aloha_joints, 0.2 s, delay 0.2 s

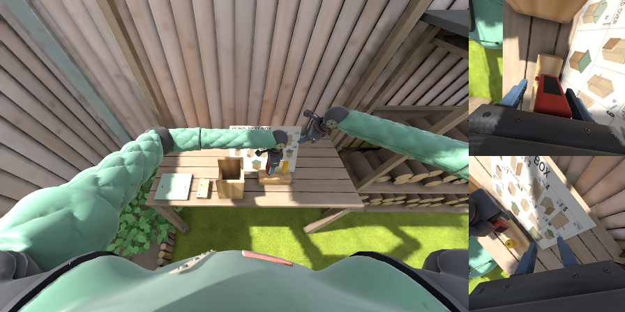R joints 53 69 -68 119 66 -59 -15, 702 -349 1064, 36 25 -90, 86 -46 22, 40. L joints 63 10 -92 94 63 -85 -5, 624 -201 924, -1 0 -100, 100 -3 -1, 75. Torso joints 891. Base. Head 0 52. Camera 140 -7 1642, 61 0 -79, 0 -100 0
[1.100, 0.170, -1.611, 1.647, 1.094, -1.489, -0.092, 0.68, 0.928, 1.213, -1.193, 2.070, 1.146, -1.033, -0.259, 0.37, 0.891, 0.000, 0.000, 0.000, 0.000, 0.906]

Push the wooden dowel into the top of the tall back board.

[1.105, 0.171, -1.607, 1.654, 1.099, -1.495, -0.090, 0.68, 0.928, 1.213, -1.193, 2.070, 1.145, -1.033, -0.259, 0.37, 0.891, 0.000, 0.000, 0.000, 0.000, 0.905]
